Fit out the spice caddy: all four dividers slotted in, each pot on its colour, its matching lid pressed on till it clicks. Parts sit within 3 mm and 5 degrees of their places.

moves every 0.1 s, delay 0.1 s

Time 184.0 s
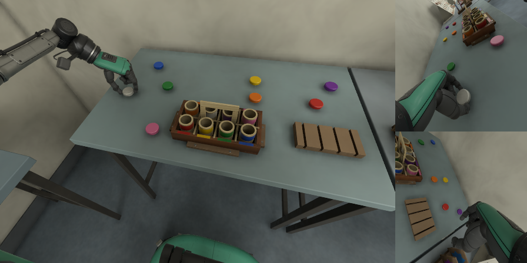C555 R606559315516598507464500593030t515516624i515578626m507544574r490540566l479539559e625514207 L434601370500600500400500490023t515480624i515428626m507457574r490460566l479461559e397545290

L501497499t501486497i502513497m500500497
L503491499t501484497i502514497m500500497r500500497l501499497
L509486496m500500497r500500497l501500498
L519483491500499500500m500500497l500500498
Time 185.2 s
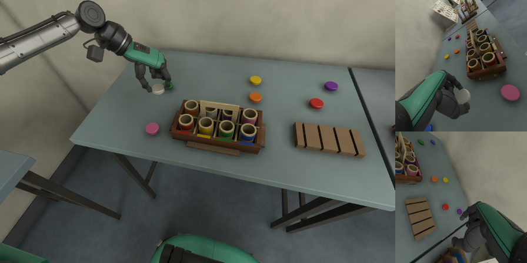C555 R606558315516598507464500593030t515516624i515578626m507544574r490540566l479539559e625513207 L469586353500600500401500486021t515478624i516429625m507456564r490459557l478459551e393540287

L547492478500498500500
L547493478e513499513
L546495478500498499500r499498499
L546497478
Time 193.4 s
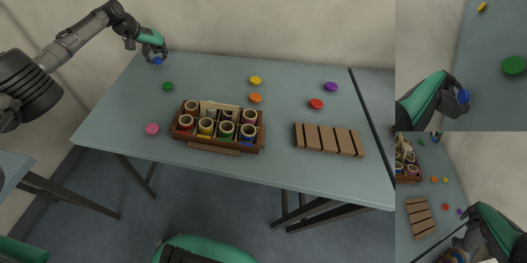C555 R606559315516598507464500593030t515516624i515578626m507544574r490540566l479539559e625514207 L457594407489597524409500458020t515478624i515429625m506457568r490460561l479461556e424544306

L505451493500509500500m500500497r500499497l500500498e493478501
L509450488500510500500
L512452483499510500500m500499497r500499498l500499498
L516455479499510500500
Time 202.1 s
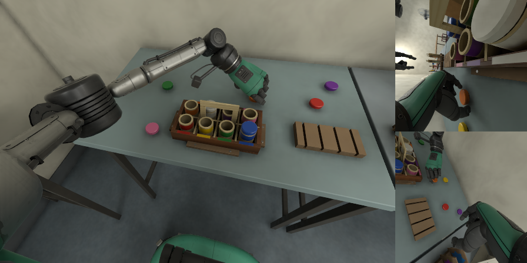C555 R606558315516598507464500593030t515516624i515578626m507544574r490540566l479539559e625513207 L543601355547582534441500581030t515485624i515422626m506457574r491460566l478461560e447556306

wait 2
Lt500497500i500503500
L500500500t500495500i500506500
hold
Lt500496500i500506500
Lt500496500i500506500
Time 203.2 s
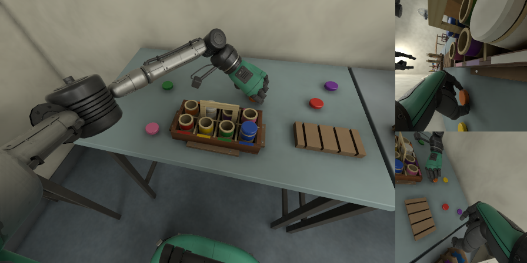C555 R606558315516598507464500593030t515516624i515578626m507544574r490540566l479539559e625514207 L543601355547582534441500581022t515480624i515430625m506457574r491460566l478461559e447556306

L500493500t501485497i501513497m500500497
L500486499t501485497m500500497r499500497l501500498
L499476500i502513497m500500497l500500498
L498467500m500500497r500500497l500500498
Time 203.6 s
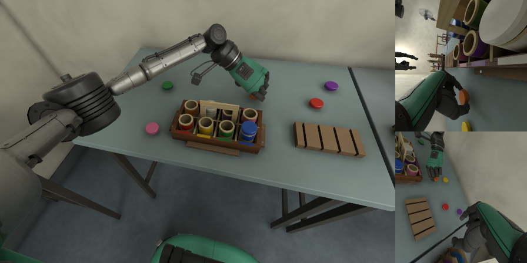C555 R606558315516598507464500593030t515516624i515578626m507544574r490540566l479539559e625513207 L543597355547582534441500581021t515479624i515430625m506456570r490460562l479461556e446555306

L497458499500501500500m500500497r500500497l500500498e494481506
L495452498e493478506
L491450497499501500500m500500497r500499497l500499498e492479505
L488450497499501500500e491480504
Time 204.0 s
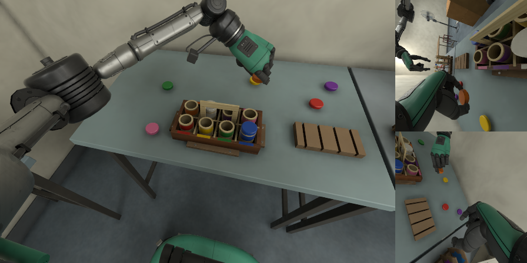C555 R606558315516598507464500593030t515516624i515578626m507544574r490540566l479539559e625514207 L541578355547582533442500582021t515479624i515430625m506456566r490460559l479461554e444548309

L485451496500502500500e488481503
L482453494m500499498r500499499l500499499e486482502
L478456492e483484500
L473458491500501500500e480485499
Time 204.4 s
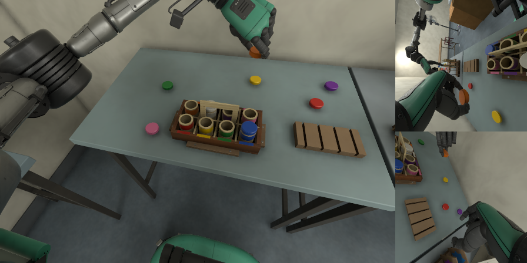C555 R606558315516598507464500593030t515516624i515578626m507544574r490540566l479539559e625514207 L534557352548582532444500583021t515479624i515430625m506456564r490459557l478459552e438540310

L467464490r499499499l500499499e475488497
L462471489499501500500
L458481487
L455492485500502500500
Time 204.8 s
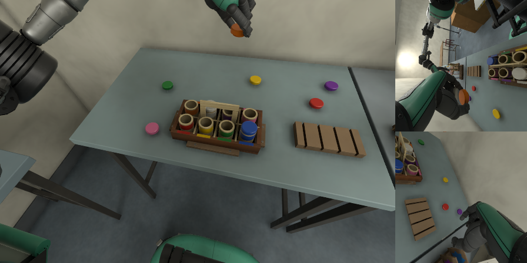C555 R606558315516598507464500593030t515516624i515578626m507544574r490540566l479539559e625514207 L519543348548582532445500583021t515479624i515430625m506455563r490458556l478458551e427535308

L456508485
L459522487e462510480
L466534489499501500500e466512479
L473541491499502500500e473513480
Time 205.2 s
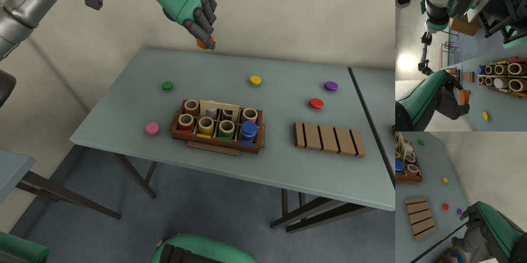C555 R606558315516598507464500593030t515516624i515578626m507544574r490540566l479539559e625514207 L500548342549581532446500584021t515479624i515430625m506455563r490458556l478458551e410538301

L480546493e480514483
L486548495e485513485
L490551497500501501500e490514488
L493549498e494513491
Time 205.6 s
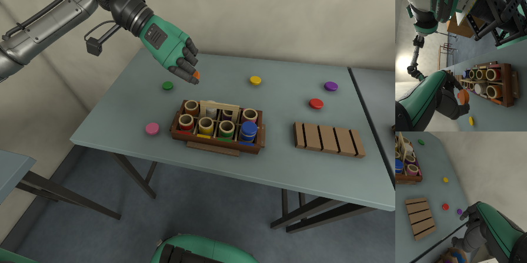C555 R606558315516598507464500593030t515516624i515578626m507544574r490540566l479539559e625514207 L492568339549582530447500585021t515479624i515430625m506455563r490458556l478458551e400544293

L497541498499501500500e497511494
L499530499
L499517500
L500507500
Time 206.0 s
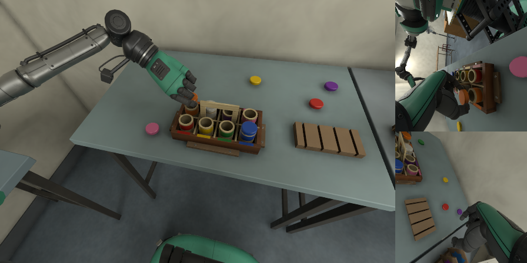C555 R606558315516598507464500593030t515516624i515578626m507544574r490540566l479539559e625513207 L491585339549582529448501586021t515479624i515430625m506455563r490458556l478458551e399549290

hold
hold
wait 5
L500502499501500500500
L500504498
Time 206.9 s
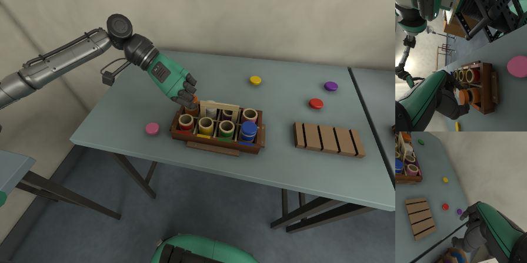C555 R606558315516598507464500593030t515516624i515578626m507544574r490540566l479539559e625514207 L491586339549582529448501586021t515479624i515430625m506455563r490458556l478458551e399550290

L499505499
L499505500
L500504500
hold
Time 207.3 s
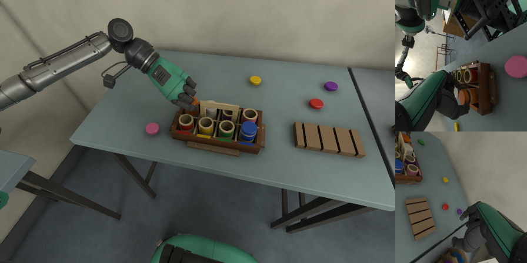C555 R606558315516598507464500593030t515516624i515578626m507544574r490540566l479539559e625514207 L491588339549582530448500586021t515479624i515430625m506455563r490458556l478458551e398550289

L500501499
hold
hold
hold
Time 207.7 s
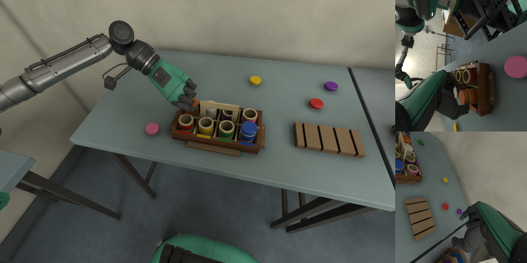C555 R606558315516598507464500593030t515516624i515578626m507544574r490540566l479539559e625514207 L491588338549582530448500586021t515479624i515430625m506455563r490458556l478458551e398550289

Lt501493499i501507499
Lt501500500i500501500
Lt500501500i500499500
Lt500502500i500499500
Lt500502500i500498500
Lt500502500i500497500
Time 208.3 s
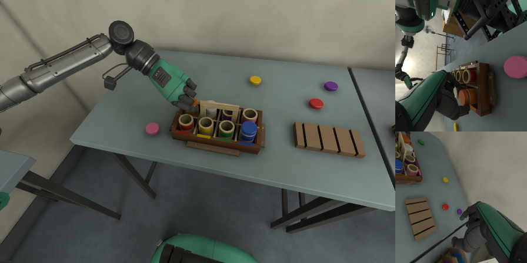C555 R606558315516598507464500593030t515516624i515578626m507544574r490540566l479539559e625514207 L491588338549582530448500586024t515481624i515428625m506455563r490458556l478458551e398550289

Lt500503500i500496500
Lt500502500i500496500m500501505r500502503l500500502
Li500497500m500500506r500502506l501502505
Li500498500m500500506r500502506l501503505
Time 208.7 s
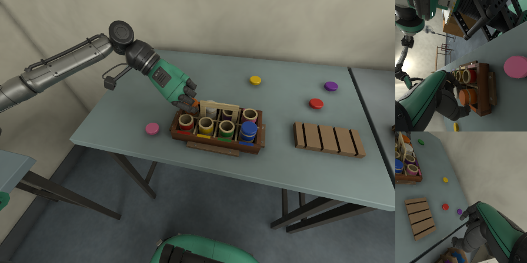C555 R606558315516598507464500593030t515516624i515578626m507544574r490540566l479539559e625514207 L491588338549582530448500586029t515484624i515424625m506456564r490458557l478458551e398550289

L500494500m500500506r500500503l501502505
L500485501500500501500m500501505r500500502l500500503
L495480509498498503500r500500502l500500502
L487482522496496505500m500500502l500500502
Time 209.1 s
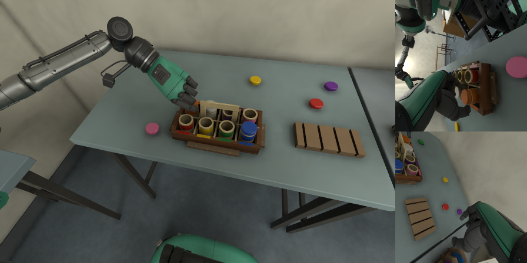C555 R606558315516598507464500593030t515516624i515578626m507544574r490540566l479539559e625513207 L491586339549582530448500586030t515484624i515423625m506456572r490460562l478461557e398550290

L481491533495494507500r500500502
L478501539494493508500r500500502
L477508541493492508500
L478512541494492508500
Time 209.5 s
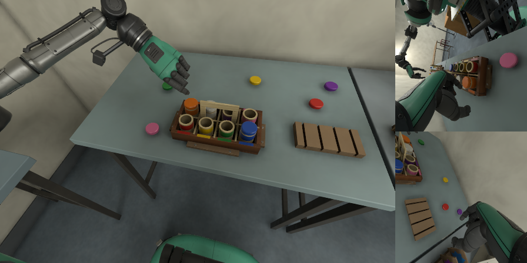C555 R606558315516598507464500593030t515516624i515578626m507544574r490540566l479539559e625514207 L483582351539588527442501581030t515484624i515423625m506456574r490460565l478461559e404547295

L478515540494493509500e528493519
L478518540494493509500e534491520
L481519535495493508500e536493516
L487520524497494506500e531495512
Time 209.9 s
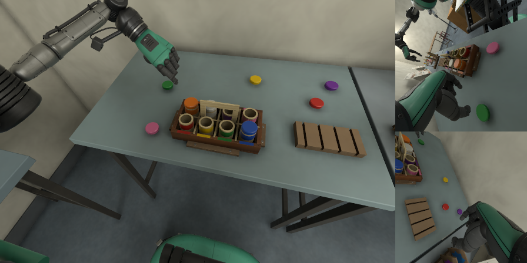C555 R606558314516598507464500593030t515516624i515578626m507544574r490540566l479539559e625514207 L473588369525595521433502574030t515484624i515423625m506456574r490460566l478461559e417545303

L492516513499497504500e521498507
L496509505500499502500
L499504501
hold
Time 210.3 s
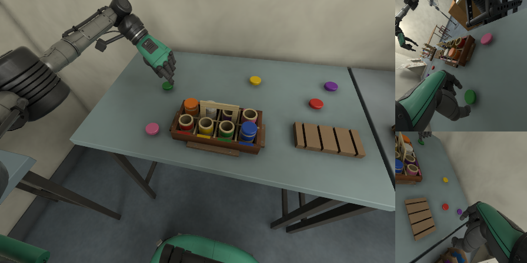C555 R606559315516598507464500593030t515516624i515578626m507544574r490540566l479539559e625514207 L469595375519597518429501570030t515484624i515423625m506456574r490460566l478461559e427544307

hold
L500500500
hold
L500501499
L500503498
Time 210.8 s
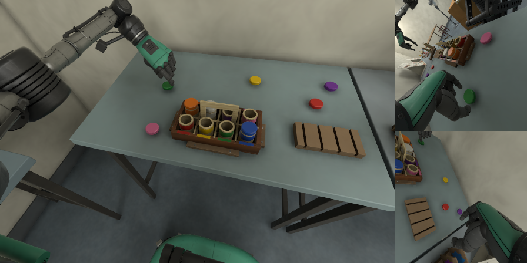C555 R606558315516598507464500593030t515516624i515578626m507544574r490540566l479539559e625513207 L469595376518597518429500570030t515484624i515423625m506456574r490460566l478461559e427544307

L499507498
L499512499
L499513500
L500508500
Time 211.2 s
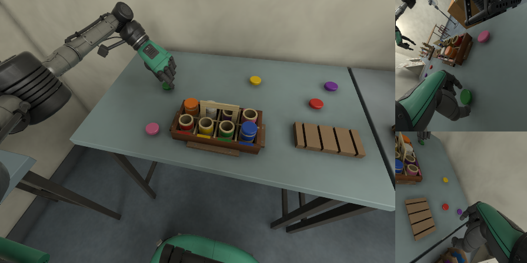C555 R606558315516598507464500593030t515516624i515578626m507544574r490540566l479539559e625513207 L468599375518597518429500570030t515484624i515423625m506456574r490460566l478461559e427546306

L500503500
hold
L500500500
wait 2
Lt500495500i500505500
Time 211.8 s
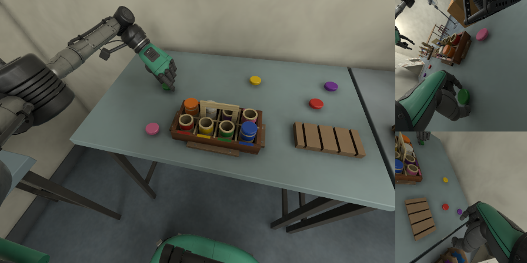C555 R606558315516598507464500593030t515516624i515578626m507544574r490540566l479539559e625514207 L469601375518597518429500570030t515484624i515423625m506456574r490460566l478461559e427547307

hold
Lt500495500i500505500
Lt500496500i500505500
Lt500496500
Lt500499500i500502500
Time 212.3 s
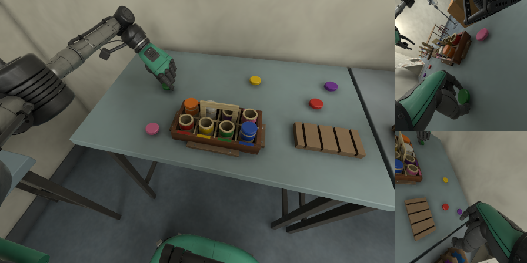C555 R606558315516598507464500593030t515516624i515578626m507544574r490540566l479539559e625513207 L469601375518597518429500570022t515479624i515428626m506456574r490460566l478461559e427547307

Lt500494499i501507499m500500499r500500499l501500499
Lt501488497i502512497m500500497r500500497l501500497
L500497500t501486497i502514497
L500491500t501485497i501515497m500500497r500500497
L500481499m500500497r500500497l501500498
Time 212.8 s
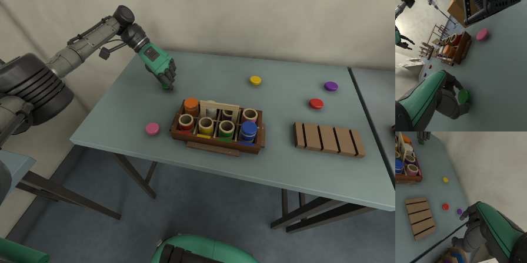C555 R606558315516598507464500593030t515516624i515578626m507544574r490540566l479539559e625513207 L469600375518597518429500570020t515478624i516429625m506456571r490460563l479461557e427546306

L501471498m500500497l501499498
L502461497500499500500m500500497r500500497l501499498
L504454496m500500497r500499497l500500498
L506451492500499500500e488483499
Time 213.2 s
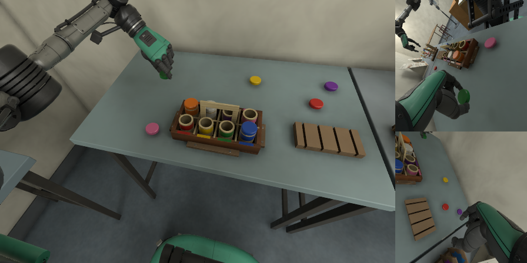C555 R606558315516598507464500593030t515516624i515578626m507544574r490540566l479539559e625514207 L469586374518596519428500569020t515478624i515430626m506456568r490460560l479460554e424543306

L509450489m500500497r500499498l500500498e489481499
L512452486499499500500
L515453483499499500500
L517457479m500499498r500499499l500499499
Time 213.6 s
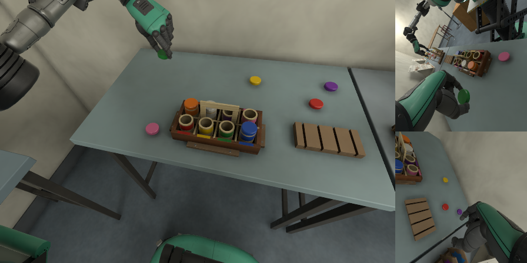C555 R606558315516598507464500593030t515516624i515578626m507544574r490540566l479539559e625513207 L474565369518597519427500568020t515478624i515430626m507456564r490459558l479460552e420536306

L520460475500499500500
L523464472
L525468469499499500500r499499499l500499499e495492498
L528475466499499500500e495492498
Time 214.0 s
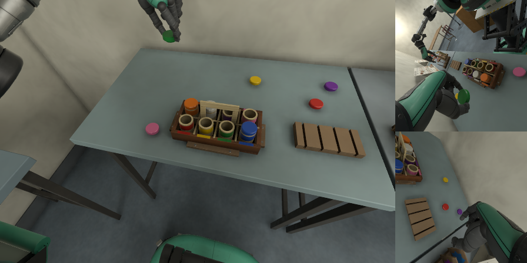C555 R606558315516598507464500593030t515516624i515578626m507544574r490540566l479539559e625513207 L483548358517597519426499567021t515478624i515430626m507455563r490458557l478459552e417532305

L531481464500499499500
L531489462500499499500
L532498461
L531508462499499500500
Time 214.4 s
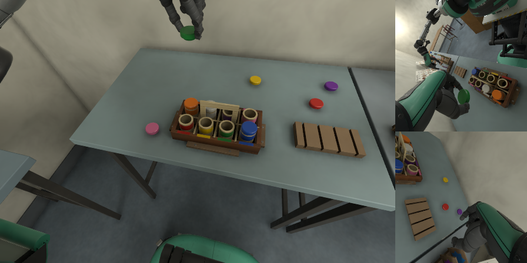C555 R606558315516598507464500593030t515516624i515578626m507544574r490540566l479539559e625513207 L496541342516597520425499566021t515478624i515430626m507455563r489458556l478458551e415530304

L530518464e498507499
L527528467500499499500
L523535472500499499500
L518541477
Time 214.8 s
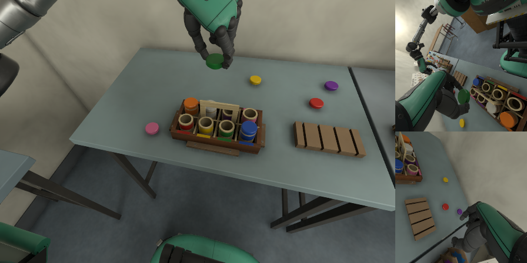C555 R606558315516598507464500593030t515516624i515578626m507544574r490540566l479539559e625513207 L508550326516597520424499565021t515478624i515430626m507455563r489458556l478458551e414533304

L514545482499499499500
L510548487e496517495
L507550491500499500500
L504545494
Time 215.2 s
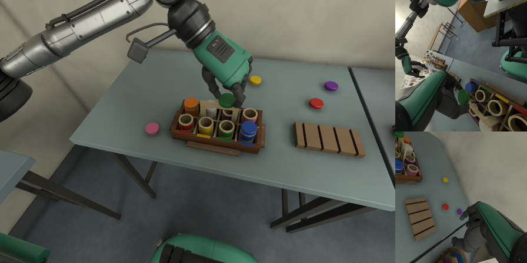C555 R606558315516598507464500593030t515516624i515578626m507544574r490540566l479539559e625514207 L514571319516597519423500564021t515478624i515430626m507455563r489458556l478458551e414541302

L501536497500499500500
L500523499
L500512500
L500504500
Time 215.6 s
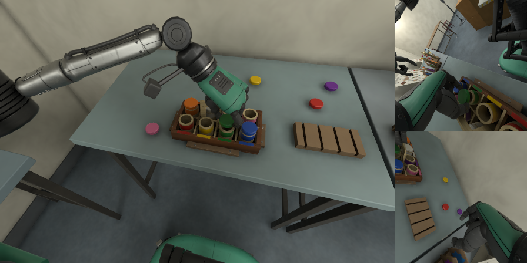C555 R606558315516598507464500593030t515516624i515578626m507544574r490540566l479539559e625513207 L515585318516597520422500563021t515478624i515430626m507455563r489458556l478458551e413547300

hold
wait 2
Lt500486497r500499500
hold
hold
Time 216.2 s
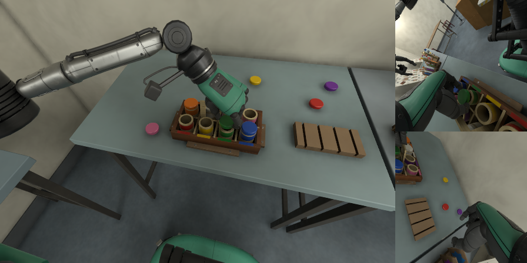C555 R606558315516598507464500593030t515516624i515578626m507544574r490540566l479539559e625514207 L515585318516597520422500563021t515478624i515430626m507455563r490458556l478458551e413548300

hold
L500501500
L501502500
L501505500
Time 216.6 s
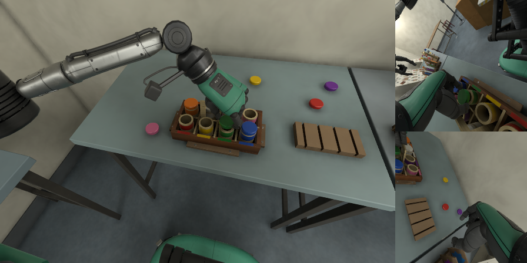C555 R606558315516598507464500593030t515516624i515578626m507544574r490540566l479539559e625514207 L515585319516597520422500563021t514478624i515430626m507455563r490457556l478458551e413548300

L500507500
L500506500
hold
hold
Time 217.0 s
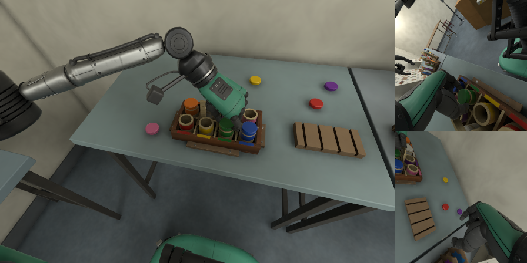C555 R606558315516598507464500593030t515516624i515578626m507544574r490540566l479539559e625513207 L515588319516597520422500563021t514478624i515430626m507455563r490457556l478458551e413549300

L500500499
hold
hold
Lt501489498i502511497
Lt500496499i501504499
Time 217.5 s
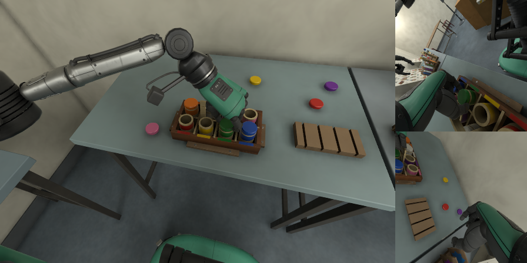C555 R606558315516598507464500593030t515516624i515578626m507544574r490540566l479539559e625514207 L516588318516597520422500563021t514478624i515430626m507455563r490457556l478458551e413549300

Lt500501500i500499500
Lt500501500i500499500
Lt500502500i500498500
Lt500502500i500498500
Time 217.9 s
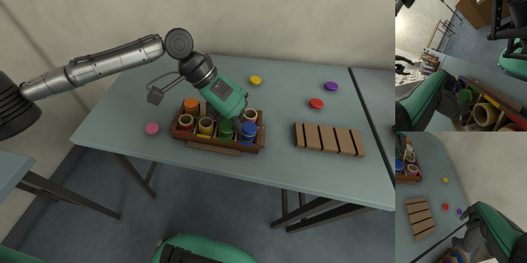C555 R606558315516598507464500593030t515516624i515578626m507544574r490540566l479539559e625514207 L515588318516597520422500563023t514480624i515428626m507455563r490457556l478458551e413549300

Lt500506500i500494500m500500502r500501501l500501501
Lt500504500m500501506r500500503l500500503
Lr500502506l500501504
Lt501500500i500499500m500500506r500501504l501503504
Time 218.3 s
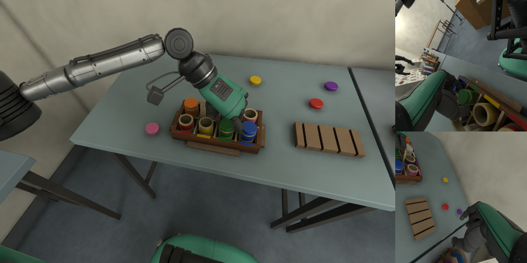C555 R606558315516598507464500593030t515516624i515578626m507544574r490540566l479539559e625514207 L515588318516597520422500563030t514484624i515423626m507456565r490458557l478459552e413549300

L500498500m500500506r500503504l501502505
L500489500r500502503l500500503
L500479500r500501503l500499503
L500468500m500500501l501500502e501486504
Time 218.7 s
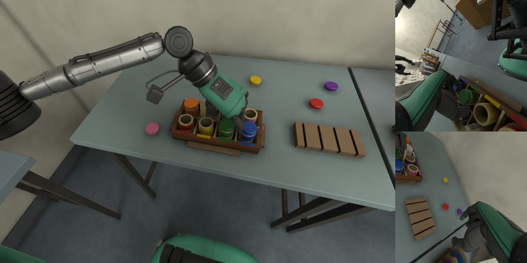C555 R606558315516598507464500593030t515516624i515578626m507544574r490540566l479539559e625513207 L515586318516597520422500563030t515484624i515422625m507456573r490460563l478461558e413548300

L502463504500498500500r500500502l501500501e504483506
L511474520500493500500r500499502l501501501e512488509
L520492535500487500500
L525503543500485500500
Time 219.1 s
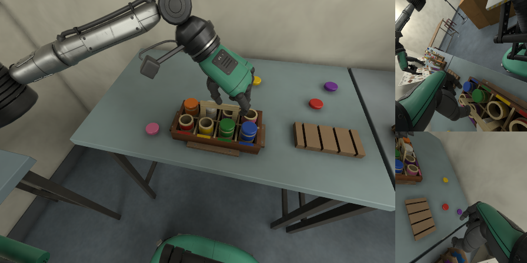C555 R606558315516598507464500593030t515516624i515578626m507544574r490540566l479539559e625514208 L518573322515597521419500559030t515484624i515422625m507456574r490460566l479460559e416543303

L525507545501484500500
L525510544501484500500
L524512544501484500500e529498508
L524513544502484499500e530497507
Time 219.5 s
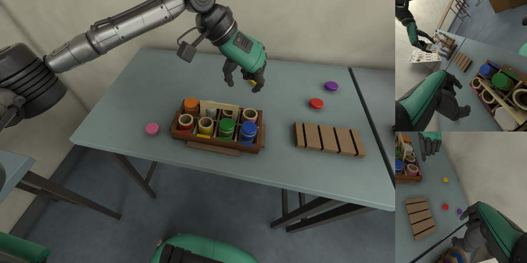C555 R606558315516598507464500593030t515516624i515578626m507544574r490540566l479539559e625513207 L528576341509597523408500539030t515484624i515422625m507456574r490460566l479461560e428543307

L524513544502484499500
L524515543501484500500
L524518542501484500500
L523521541502484500500
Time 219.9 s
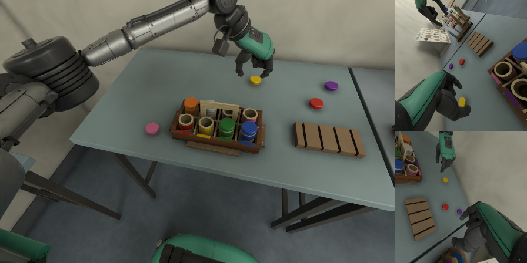C555 R606558315516598507464500593030t515516624i515578626m507544574r490540566l479539559e625513207 L538581360504597525401500516030t515484624i515422625m507456574r490460566l479461560e443542310

L522523539502484500500
L516524529502487499500
L509522516502491499500
L503515508501495500500
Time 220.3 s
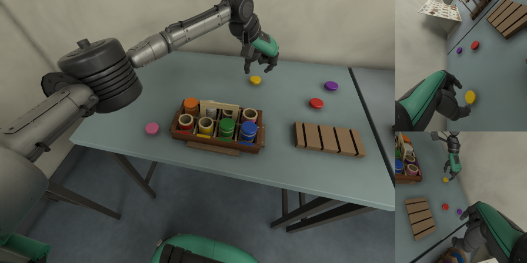C555 R605558315516598507464500593030t515516624i515578626m507544574r490540566l479539559e625513207 L547591376498597525400500494030t515484624i515422625m507456574r490460566l479461560e462543308

L501508502
hold
L500501500
hold
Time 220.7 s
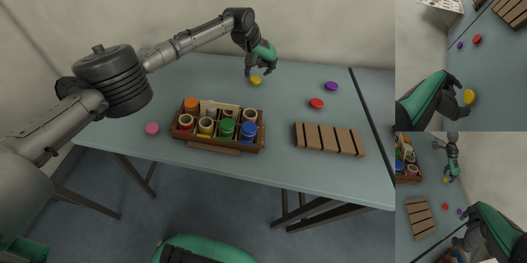C555 R606558315516598507464500593030t515516624i515578626m507544574r490540566l479539559e625513207 L548595377497597526400500490030t515484624i515422625m507456574r490460566l479461560e466544307

hold
L500502499
L500505499
L500509499
L500512499
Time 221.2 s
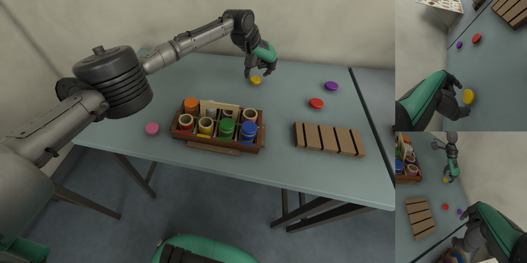C555 R606558315516598507464500593030t515516624i515578626m507544574r490540566l479539559e625513207 L548596378497597526400500490030t515484624i515422625m507456574r490460566l479461560e466545307

L500510499
L500506500
hold
hold
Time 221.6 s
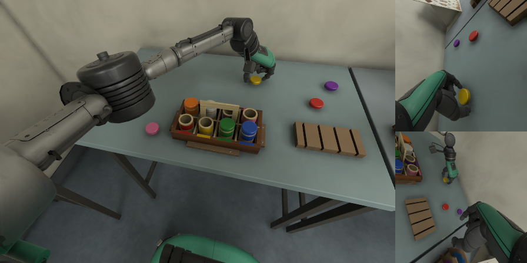C555 R606558315516598507464500593030t515516624i515578626m507544574r490540566l479539559e625514207 L548601377497597526400500490030t515484624i515422625m507456574r490460566l479461560e466546306

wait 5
Lt500495500i500505500
L500499500
Li500505500
Lt500496500i500506500
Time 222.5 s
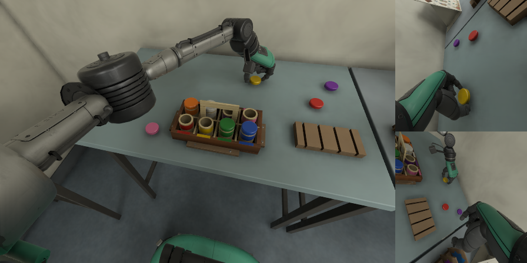C555 R606558315516598507464500593030t515516624i515578626m507544574r490540566l479539559e625513207 L548601377497597526400500490025t515481624i515425626m507456574r490460566l479461560e466546306

Li500506500
Lt500499500i501503500
Lt500493499i501507498m500500499r500500498l500500498
Lt501487498i502512497m500500497r500500497
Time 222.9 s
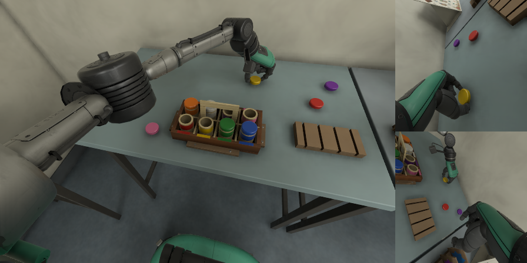C555 R606558315516598507464500593030t515516624i515578626m507544574r490540566l479539559e625513207 L548601377497597526400500490023t515480625i515428626m507456574r490460566l479461560e467546306

L499496500t501485497i501513497l501500497
L499490499t501484497i501514497m500500497r500500497
L499481499500501500500m500500497r500500497l501499497
L500471499500504500500i502515497m500500497r500500497e496485503
